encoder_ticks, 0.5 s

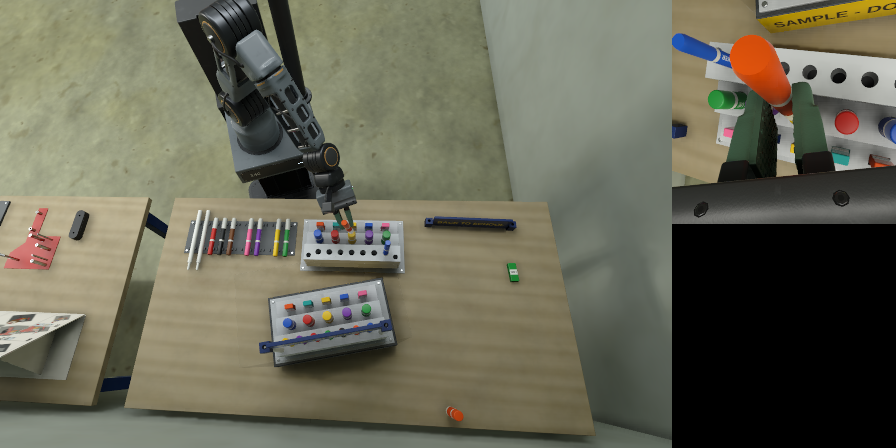R joints -29 13 130 70 -14 -42, 483 189 1072, 69 12 -72, 0 -99 -17, 15. Torso joints 590. Base. Camera 834 122 1934, -38 4 -92, 26 96 -6
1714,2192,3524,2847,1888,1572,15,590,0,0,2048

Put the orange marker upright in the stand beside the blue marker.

1614,2403,3334,2913,1687,1529,1,590,0,0,2048
